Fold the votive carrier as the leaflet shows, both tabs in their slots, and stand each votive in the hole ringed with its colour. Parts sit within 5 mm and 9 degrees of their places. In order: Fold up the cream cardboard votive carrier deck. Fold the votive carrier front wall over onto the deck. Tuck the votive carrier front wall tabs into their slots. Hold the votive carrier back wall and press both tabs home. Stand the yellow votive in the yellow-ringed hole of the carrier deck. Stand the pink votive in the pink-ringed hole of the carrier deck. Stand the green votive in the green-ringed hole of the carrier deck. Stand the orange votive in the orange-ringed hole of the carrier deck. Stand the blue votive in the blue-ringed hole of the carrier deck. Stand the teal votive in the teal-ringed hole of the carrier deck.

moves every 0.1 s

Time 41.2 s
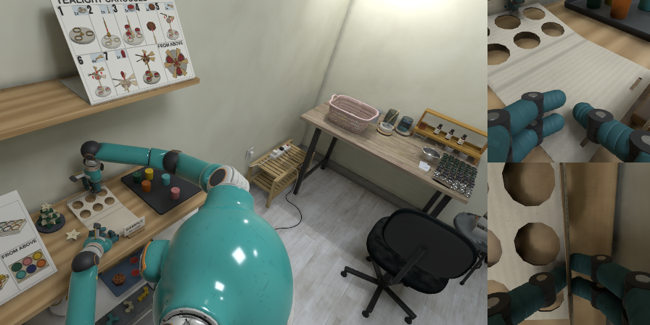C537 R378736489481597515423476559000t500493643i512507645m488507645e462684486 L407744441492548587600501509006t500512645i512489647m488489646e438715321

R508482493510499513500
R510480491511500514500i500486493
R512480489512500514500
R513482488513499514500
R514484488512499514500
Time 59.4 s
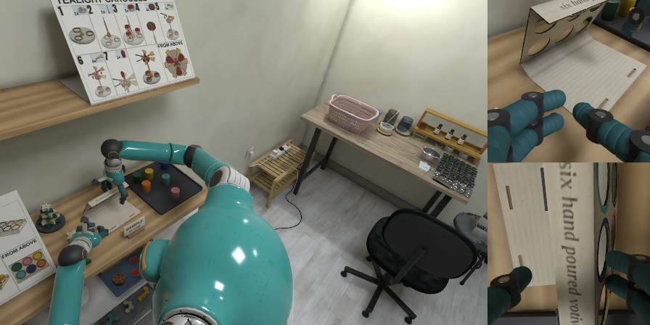C537 R406727474495600504418494557070t500456646i512543648m488543648e478683497 L399735438490550586599499512006t500512645i512489647m488489647e431709318

Rt500447484i500549488m500549488
Rt500456479i500545482m500545482
Rt500474483i500527485m500527485
Ri500515490m500515490
Rt500491493i500506495
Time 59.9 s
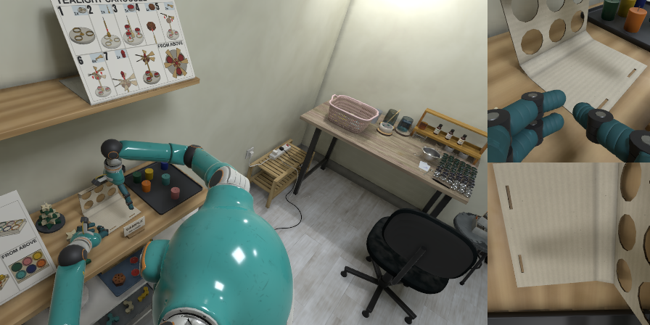C537 R406727474495600504418494557126t500405632i512599631m488600631e478683497 L399735438490550586599499512006t500512645i512489647m488489647e431709318

Rt500494495
Rt500497497
hold
Rt500501500i500499501m500498501
Rt500507506i500493506m500492506
Rt500517514i500483513m500482513
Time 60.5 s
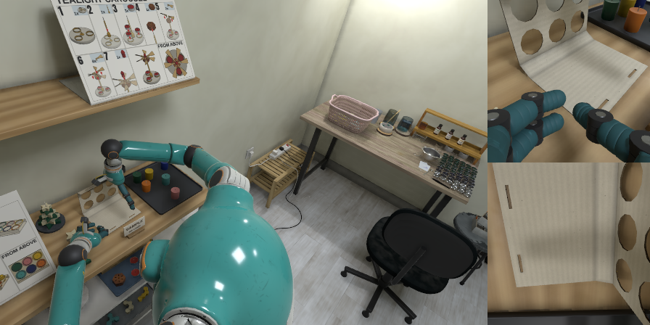C537 R406727474495600504418494557126t500401629i512599632m488599632e478683497 L399735438490550586599499512006t500512645i512489647m488489647e431709318

Rt500524517i500476515m500476515
Rt500521514i500479512m500478513
Ri500486507
Ri500493503
hold
